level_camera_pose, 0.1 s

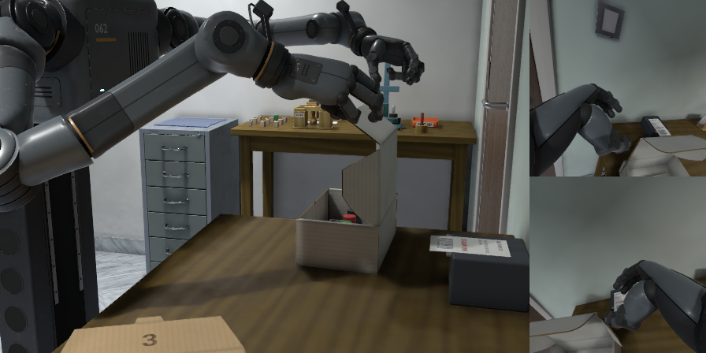R 132 107 925, 51 61 61, 80 -6 -60, 47, tips 17 16 124, 26 79 125, 6 80 125, -13 40 67. L 262 84 1283, -11 62 -77, -98 8 20, 48, tips 17 -15 123, 27 -80 125, 6 -79 124, -13 -40 67. Base. Camera 1192, 0 22 97, 100 1 0
R533527481551561561580494440047t500500500i500500500m500500500r500500500 L566521571489562423402508520048t500500500i500500500m500500500r500500500 B500500500

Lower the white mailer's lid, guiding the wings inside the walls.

R536531481541562567588492453052t500497500i501503500m500502500 L568524568477564426407509536053t500503500i500498500m500497500
